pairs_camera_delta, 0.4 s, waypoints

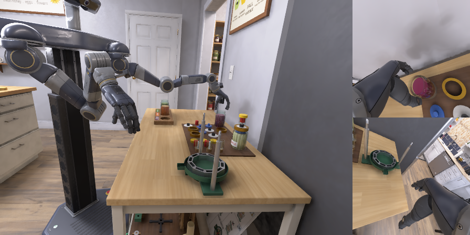R -180 25 582, -5 96 28, 82 20 -53, 96, tips 15 -12 123, 21 106 124, 4 106 125, -13 107 122, -28 104 102. L 328 -69 1201, -6 96 28, -94 4 -33, 78, tips 15 0 125, 24 -93 125, 7 -93 125, -10 -40 66, -21 -39 59. Base. Camera 406, 5 -96 -28

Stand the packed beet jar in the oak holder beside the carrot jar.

R: position x=+0 y=+0 z=+0 rotation rx=+0.1 ry=+0.0 rz=+0.0 | L: position x=+0 y=+9 z=+4 rotation rx=+0.0 ry=-0.1 rz=-0.2 grip=-8 thumb thumb_x=+0 thumb_y=-4 thumb_z=+0 index index_x=+0 index_y=+5 index_z=+0 middle middle_x=+0 middle_y=+5 middle_z=+0 ring ring_x=+0 ring_y=+0 ring_z=+0 little little_x=-1 little_y=+0 little_z=+0 | base forward=+0 left=+0 turn_left=+0.0
